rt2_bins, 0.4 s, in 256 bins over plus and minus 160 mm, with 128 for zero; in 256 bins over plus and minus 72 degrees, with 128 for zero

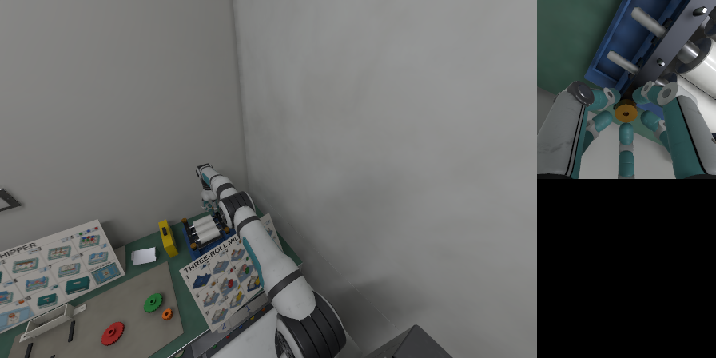R 809 -3 144, 0 1 -100, 37 93 0, 36, tips 0 -26 147, 25 -8 147, 15 21 147, -15 21 146, -25 -8 146. Base. Camera 17 139 906, 67 -44 -60, -55 -83 0

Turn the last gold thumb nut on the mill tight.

0 128 128 128 128 128 209 198 128 128 128 128 128 128 128 128 128 128 128 128 128 128 128 128 128 128
